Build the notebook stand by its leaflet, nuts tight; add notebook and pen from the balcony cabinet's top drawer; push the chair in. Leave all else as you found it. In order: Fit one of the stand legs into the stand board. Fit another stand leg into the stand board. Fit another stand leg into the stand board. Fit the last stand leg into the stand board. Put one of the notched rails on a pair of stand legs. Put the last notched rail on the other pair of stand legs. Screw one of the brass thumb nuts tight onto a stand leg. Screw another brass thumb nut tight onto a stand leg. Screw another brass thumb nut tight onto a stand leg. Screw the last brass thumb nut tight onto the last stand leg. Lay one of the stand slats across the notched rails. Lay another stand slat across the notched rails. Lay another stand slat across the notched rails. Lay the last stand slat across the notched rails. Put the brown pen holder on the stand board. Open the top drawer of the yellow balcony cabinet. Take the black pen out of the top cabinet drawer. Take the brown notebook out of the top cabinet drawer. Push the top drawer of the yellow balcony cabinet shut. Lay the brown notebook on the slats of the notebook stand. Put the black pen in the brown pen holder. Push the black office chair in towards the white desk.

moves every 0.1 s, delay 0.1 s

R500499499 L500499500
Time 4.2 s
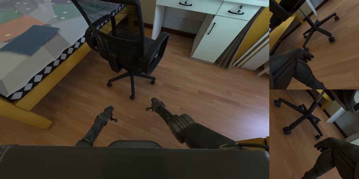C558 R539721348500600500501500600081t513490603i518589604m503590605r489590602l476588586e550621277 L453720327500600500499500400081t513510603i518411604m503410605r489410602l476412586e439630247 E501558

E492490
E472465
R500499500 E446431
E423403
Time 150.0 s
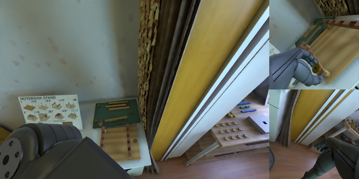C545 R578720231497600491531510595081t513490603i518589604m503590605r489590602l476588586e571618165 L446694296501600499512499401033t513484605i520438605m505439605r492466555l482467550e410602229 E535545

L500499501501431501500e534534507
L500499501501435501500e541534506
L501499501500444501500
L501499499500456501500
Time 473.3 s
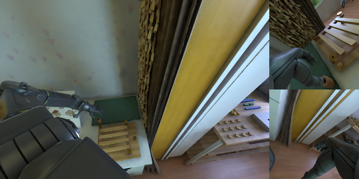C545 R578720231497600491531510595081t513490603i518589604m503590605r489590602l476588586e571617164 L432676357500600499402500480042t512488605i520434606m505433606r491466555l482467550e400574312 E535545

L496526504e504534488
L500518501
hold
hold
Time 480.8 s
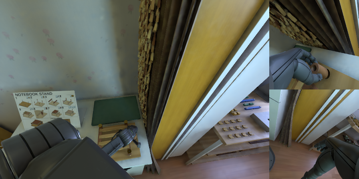C545 R578720231497600491531510595081t513490603i518589604m503590605r489590602l476588586e571617164 L499687328500600499465500406024t513479604i520442605m505442605r491464547l482465543e433630259 E535545

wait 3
L499500501
hold
hold
L499500501
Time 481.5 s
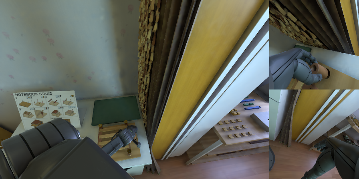C545 R578720231497600491531510595081t513490603i518589604m503590605r489590602l476588586e571617164 L498687328500600499465500406024t513479604i520442605m505442605r491464547l482465543e433630259 E535545

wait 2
L500503500501500500500
L501507499
L501510499
L501511499
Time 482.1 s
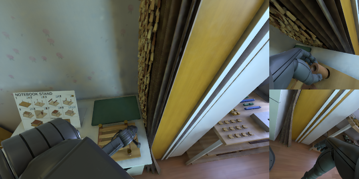C545 R578720231497600491531510595081t513490603i518589604m503590605r489590602l476588586e571617164 L498689328500600500465500406024t513479604i520442605m505442605r491464547l482465543e434630259 E535545

L500511500
L500510500
L500507500
L499505500
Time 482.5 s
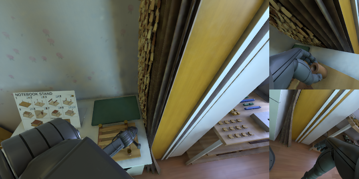C545 R578720231497600491531510595081t513490603i518589604m503590605r489590602l476588586e570617165 L499692328500600500465500406024t513479604i520442605m505443605r491464547l482465543e435630259 E535545

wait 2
Lt500487497i499507499m500506498
Lt500496499i500502499m500502499
Lt500501500i500499500m500499500
Lt500501500i500499500m500499500
Lt500502500i500498500m500498500
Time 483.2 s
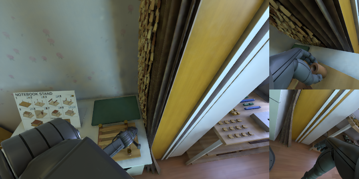C545 R578720231497600491531510595081t513490603i518589604m503590605r489590602l476588586e571617165 L499692329500600500465500406026t513481604i520441605m505442605r491464547l482465543e435630259 E535545

Lt500502500i500498500m500497500
Lt500506500i500494500m500494500r500501501l500500501
Lt500505500i500495500m500494500r500500503l501502502
Lr500502505l500501504
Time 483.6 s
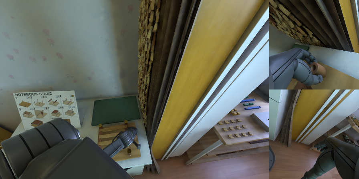C545 R578720231497600491531510595081t513490603i518589604m503590605r489590602l476588586e571617164 L499693328500600500465500406032t513483604i520438605m505439605r491464547l482465543e435630259 E535545

Lr500501503l500501503
Lr501502503
Lr501501503l501500501
Ll501500501
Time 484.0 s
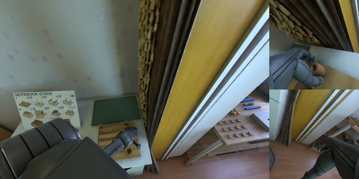C545 R578720231497600491531510595081t513490603i518589604m503590605r489590602l476588586e571617164 L499693328500600500465500406040t513487604i520435605m505434605r491466552l481467547e435630259 E535545

Lr500500502l500500501
Ll500500501
Lr499500501l500500501
Ll501500502
Lr500500501l500500501 E499500
Ll500500501 E489501
Ll500500501 E469501
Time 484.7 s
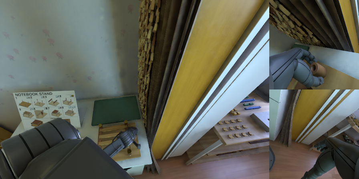C545 R578720231497600491531510595081t513490603i518589604m503590605r489590602l476588586e571617164 L499693328500600500465500406040t513487604i520435605m505434605r491467555l482467549e435630259 E535545

E442502
E413503
E386503
E362504
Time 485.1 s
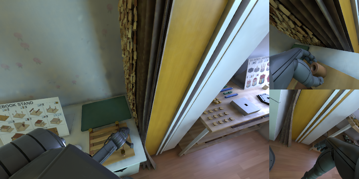C545 R577720245499600490513510599081t513490603i518589604m503590605r489590602l476588586e582617179 L481693326500600500483500401040t513487604i520435605m505434605r492467556l482467550e431630246 E525545

E343504
E329505
E321505
E319506
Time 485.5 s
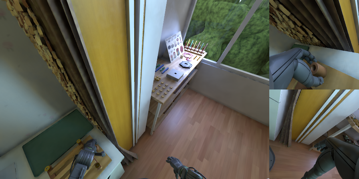C546 R556719287505600491454510588081t513490603i518589604m503590605r489590602l476588586e598617236 L431692299500600500543500410040t513487604i520435605m505434605r492467556l482467550e437630204 E490546

E323506
E333505
E349504
E370504
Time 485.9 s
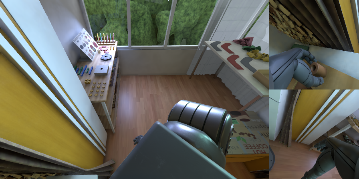C547 R505719311509600497406510533081t513490603i518589604m503590605r489590602l476588586e571617302 L405692234500600500593500463040t513487604i520435605m505434605r492467556l482467550e473630169 E447547

E395503
E423502
E453501
hold
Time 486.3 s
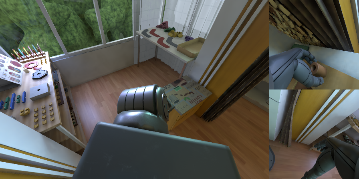C548 R467719304510600502402510485081t513490603i518589604m503590605r489590602l476588586e530616327 L416692189500600500599500511040t513487604i520435605m505434605r492467556l482467550e507629164 E419548

hold
hold
hold
hold
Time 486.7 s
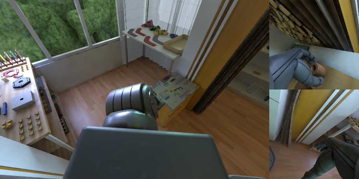C548 R462719301509600502403510477081t513490603i518589604m503590605r489590602l476588586e522616329 L420692183500600500598500519040t513487604i520435605m505434605r492467556l482467550e512629165 E414548

hold
L500487499
L500473499
L500459499e504495489
L499450497500501500500e502495485
L495442491500503500500e496493476
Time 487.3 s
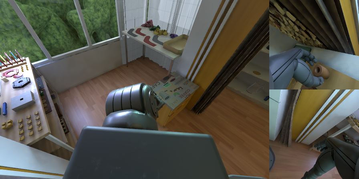C548 R462719301509600502403510477081t513490603i518589604m503590605r489590602l476588586e522616329 L420685182499600500598501519040t513487604i520434605m505434605r492467556l482467550e513629163 E414548

L490435483500507500500
L484429474500510500500
L480426468500513500500
L478426465500514500500
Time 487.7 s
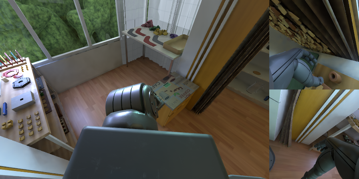C548 R462719301509600502403510477081t513490603i518589604m503590605r489590602l476588586e522616329 L417667178499600500599501514040t513487604i520434605m505434605r492467556l482467550e511627154 E414548

L478428466500515500500e460468435
L481438471500513499500e461458432
L485451477500510499500e467453436
L491469485500506499500e478463456
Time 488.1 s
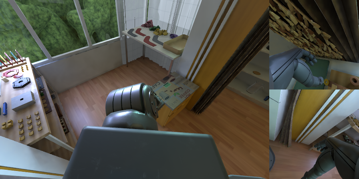C548 R462719301509600502403510477081t513490603i518589604m503590605r489590602l476588586e522616329 L410644168499600500600501499040t513487604i520434605m505434605r492467556l482467550e500618136 E414548

hold
L499493497
hold
hold
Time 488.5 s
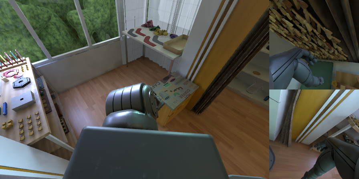C548 R462719301509600502403510477081t513490603i518589604m503590605r489590602l476588586e523616329 L408637165500600500600500494040t513487604i520434605m505434605r492467556l482467550e495609125 E414548

hold
hold
Lt500502500i500496501m500499500r500500501
Lt500509501i499489502m500493501r500502510l501502505
Lt500518500i498484501m499484501r498489534l501500521
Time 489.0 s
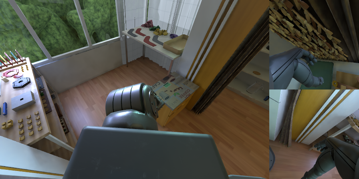C548 R462719301509600502403510477081t513490603i518589604m503590605r489590602l476588586e523616329 L408637164500600500600500494042t513488604i520432606m505434605r492467556l482467550e495609125 E414548

Lt500520499i498481498m498479500r497465545l497480538
Lt500515498m498483499r497443534l493451533
Lr499458515l493450516
Lt500503499r501479501l497465499
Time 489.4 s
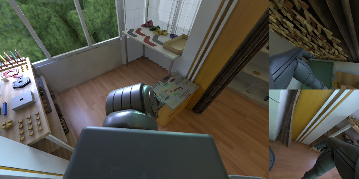C548 R462719301509600502403510477081t513490603i518589604m503590605r489590602l476588586e522616329 L408637164500600500600500494081t513509604i518412605m503412606r489426604l478438592e495609125 E414548

Lr501490498l500485494
Ll500493497 E502500
Ll500496498 E514501
Ll500499499 E538503
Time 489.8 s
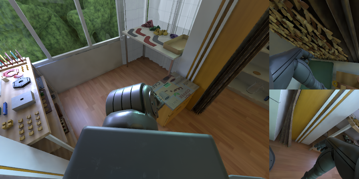C548 R462719302509600502403510477081t513490603i518589604m503590605r489590602l476588586e523616329 L408637165500600500600500493081t513510603i518411604m503411605r490411602l476413586e494609125 E414548

Ll500499500 E569505
E601508
E629509
E650511
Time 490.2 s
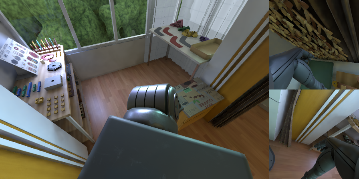C549 R483719310510600500401510506081t513490603i518589604m503590605r489590602l476588586e549616319 L392636194500600500594500465081t513511603i518411604m503411605r490410602l476412585e464609131 E431549

E663511
E665512
E659511
E642510
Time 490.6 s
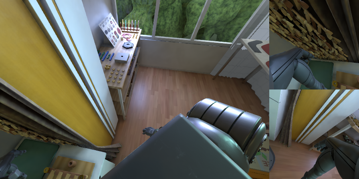C552 R534718305507600494425510566081t513490603i518589604m503590605r489590602l476588586e591615271 L391635269500600500552500415081t513511603i518411604m503411605r490410602l476412585e408608176 E469552

E618508
E587506
E552504
hold
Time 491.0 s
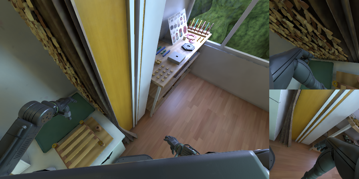C554 R563717281504600491465510593081t513490603i518589604m503590605r489590602l476588586e598615225 L420635317500600500506500400081t513511603i518411604m503411605r490410602l476412585e392607226 E497554

hold
hold
hold
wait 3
B497498500
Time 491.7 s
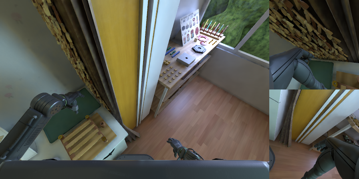C554 R565717278503600491470510595081t513490603i518589604m503590605r489590602l476588586e597615219 L425635321500600500501500400081t513511603i518411604m503411605r490410602l476412585e391607232 E500554

B493496500
B487492499
B481489499
B475485499
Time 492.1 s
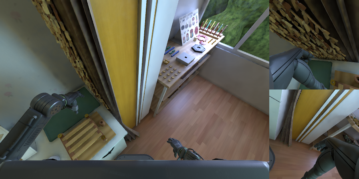C555 R566717277503599491470510595081t513490603i518589604m503590605r489590602l476588586e598615219 L425635321500600500501500400081t513511603i518411604m503411605r490410602l476412585e392607232 E500554

B470482499
B465479499
B460477498
B455474498
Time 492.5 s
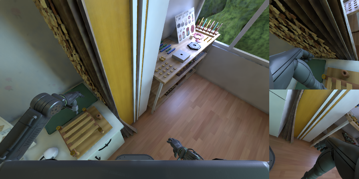C554 R565717277503600491470510595081t513490603i518589604m503590605r489590602l476588586e596615221 L425635321500600500501500400081t513511603i518411604m503411605r490410602l476412585e390607234 E500554

B451471498
B448469498
B445467498
B441466498
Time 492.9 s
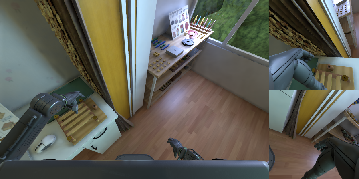C554 R565717278503600491470510595081t513490603i518589604m503590605r489590602l476588586e596615222 L425635321500600500501500400081t513511603i518411604m503411605r490410602l476412585e390607235 E500554

B438464497
B436463497
B435461497
B434461498
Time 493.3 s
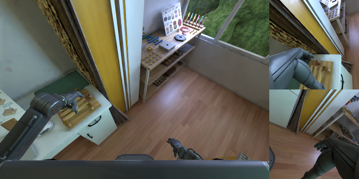C554 R565717278503600491470510595081t513490603i518589604m503590605r489590602l476588586e596615223 L425635321500600500501500400081t513511603i518411604m503411605r490410602l476412585e390607235 E500554

B433461497
B433461497
B434460497
B435461498
